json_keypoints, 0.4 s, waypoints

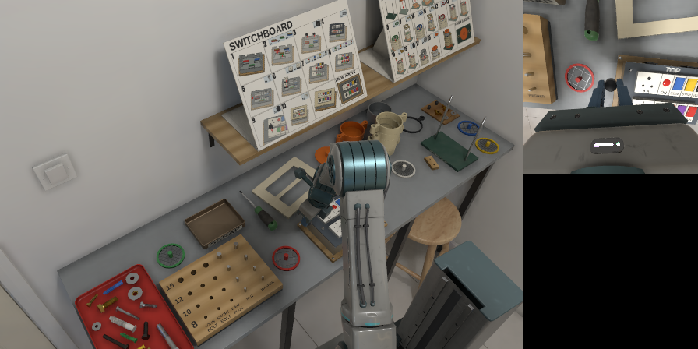R -135 -476 110, 7 -20 -98, -95 -30 0, 21. Base. Camera 376 156 1182, -33 -59 -74, -88 48 0
{"arm": {"points": [-143.1, -451.4, 227.2, -115.4, -469.3, 109.9, -154.8, -481.9, 109.8]}, "base": [0.0, 0.0, 0.000]}

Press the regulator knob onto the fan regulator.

{"arm": {"points": [-222.5, -408.6, 227.8, -205.8, -429.2, 110.3, -224.9, -435.3, 110.4]}}
